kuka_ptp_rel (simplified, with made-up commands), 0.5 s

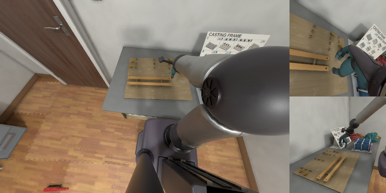R joints -68 7 -63 126 -22 18 42, 463 29 141, -1 0 -100, 97 -26 -1, 36, tips 15 21 125, 24 72 125, 6 72 125, -10 40 66, -21 39 60. Torso joints 606. Base. Camera 3 163 671, 44 6 -90, 14 -99 0

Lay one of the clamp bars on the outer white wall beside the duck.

PTP_REL {A1 10.11, A2 13.48, A3 22.58, A4 -6.49, A5 12.53, A6 -8.03, A7 -9.64}
GRIP(35.8)
